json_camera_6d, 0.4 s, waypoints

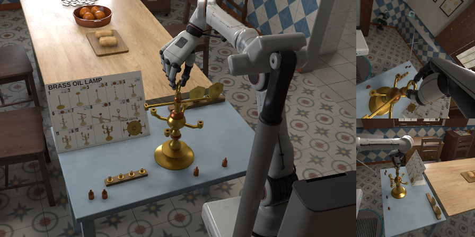R -3 -136 1549, -11 74 66, -70 41 -58, 5, tips 32 46 177, 27 86 177, 8 57 91, -14 54 84, -30 53 77. Camera 1975, 5 -79 -62
{"arm": {"position": [-0.003, -0.136, 1.549], "rotation": [0.701, 0.531, -0.477, -0.705, 0.414, -0.576], "gripper": 0.005, "thumb": [0.032, 0.046, 0.177], "index": [0.027, 0.086, 0.177], "middle": [0.008, 0.057, 0.091], "ring": [-0.014, 0.054, 0.084], "little": [-0.030, 0.053, 0.077]}}

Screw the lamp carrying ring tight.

{"arm": {"position": [-0.003, -0.141, 1.552], "rotation": [0.548, 0.604, -0.578, -0.832, 0.319, -0.455], "gripper": 0.011, "thumb": [0.034, 0.042, 0.177], "index": [0.031, 0.094, 0.179], "middle": [0.008, 0.057, 0.091], "ring": [-0.014, 0.054, 0.084], "little": [-0.029, 0.054, 0.078]}}
